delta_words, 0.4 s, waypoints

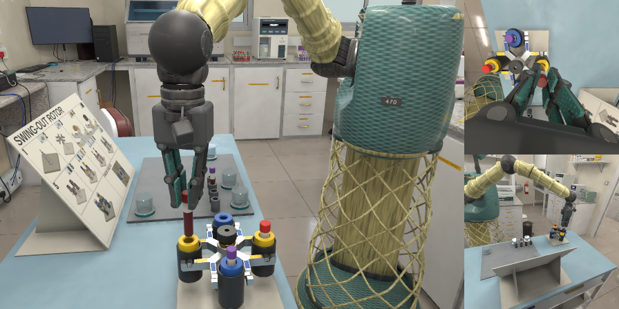R -71 264 500, 0 100 0, -98 0 18, 15. Camera 475, 0 37 93, 100 -1 0

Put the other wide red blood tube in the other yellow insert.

R left 1 down 15 away 1 close 15
